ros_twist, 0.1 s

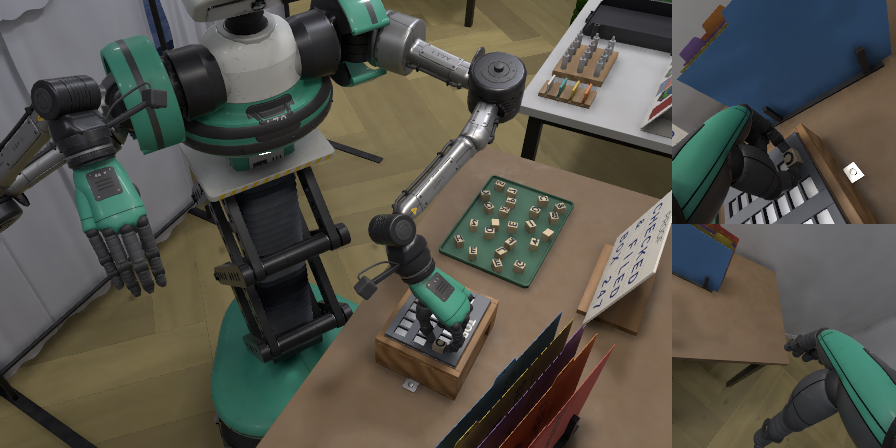R 352 -302 365, 0 0 -100, 100 0 0, 96, tips 15 -12 123, 21 106 124, 4 106 125, -13 107 122, -28 104 102. L 535 84 101, 2 3 -100, -91 -41 -3, 11, tips 16 -30 124, 15 -65 125, 7 -45 62, -10 -43 56, -22 -42 51. Base. Camera 983 -316 954, -64 31 -70, 48 88 -5

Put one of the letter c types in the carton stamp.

right_twist: {linear: {x: 0.000, y: 0.000, z: 0.000}, angular: {x: 0.00, y: 0.00, z: 0.00}}
right_gripper: {position: 0.096}
right_thumb: {thumb_x: 0.000, thumb_y: 0.000, thumb_z: 0.000}
right_index: {index_x: 0.000, index_y: 0.000, index_z: 0.000}
right_middle: {middle_x: 0.000, middle_y: 0.000, middle_z: 0.000}
right_ring: {ring_x: 0.000, ring_y: 0.000, ring_z: 0.000}
right_little: {little_x: 0.000, little_y: 0.000, little_z: 0.000}
left_twist: {linear: {x: 0.000, y: 0.000, z: 0.043}, angular: {x: -0.02, y: 0.04, z: 0.00}}
left_gripper: {position: 0.014}
left_thumb: {thumb_x: -0.006, thumb_y: 0.014, thumb_z: 0.000}
left_index: {index_x: 0.000, index_y: 0.000, index_z: 0.000}
left_middle: {middle_x: 0.000, middle_y: 0.005, middle_z: 0.025}
left_ring: {ring_x: 0.003, ring_y: -0.001, ring_z: 0.010}
left_little: {little_x: 0.000, little_y: 0.000, little_z: 0.000}
cmd_vel: {linear: {x: 0.000, y: 0.000}, angular: {z: 0.00}}
